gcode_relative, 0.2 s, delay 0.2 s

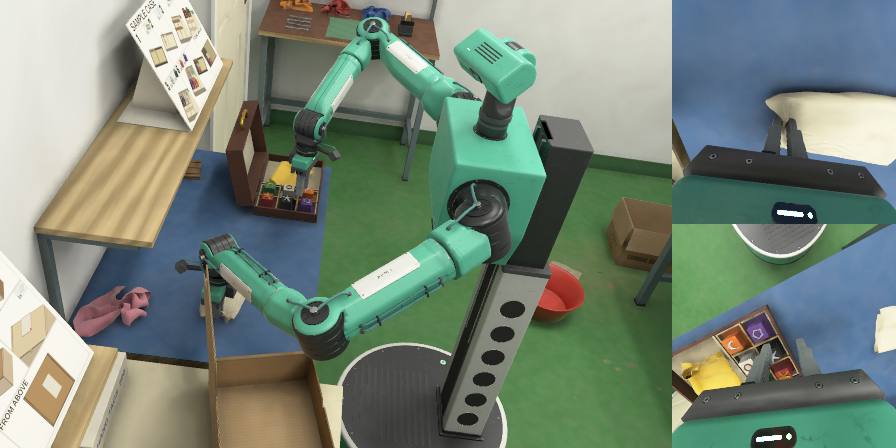R 483 -234 912, 0 5 -100, 25 97 5, 37. L 642 192 793, 1 -4 -100, -16 -99 4, 9. Base. Camera 417 1350 2007, -3 -79 -61, -99 -6 13

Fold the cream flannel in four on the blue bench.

T2 G91 G1 X-0.5 Y-0.9 Z-0.4 A0.1 B0.0 C0.0 S0.4
